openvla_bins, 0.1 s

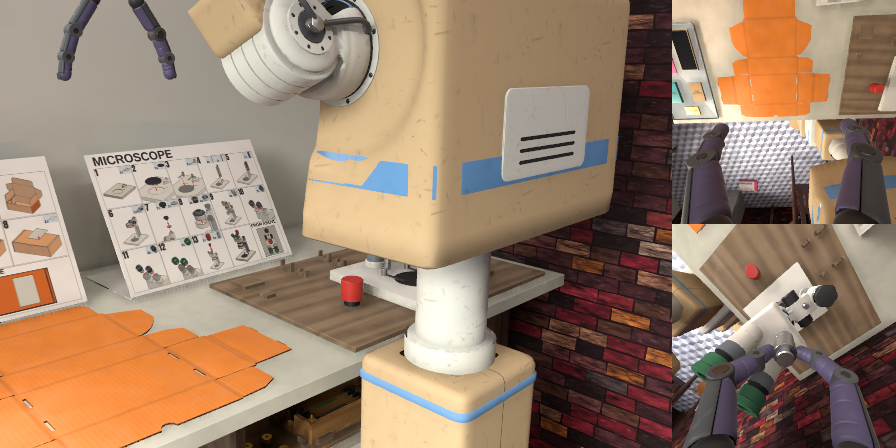R 151 -202 1265, -1 97 24, -3 -24 97, 21, tips 0 -18 145, 0 20 146. L -289 -206 881, -1 97 24, 72 -16 68, 126, tips 0 75 146, 0 -74 147. Base. Camera 452, 1 -97 -24

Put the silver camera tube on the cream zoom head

128 129 128 128 128 128 13 128 128 128 128 128 128 128 128 128 128 128 128 255 128 128 128 128 128 128 128 128 128
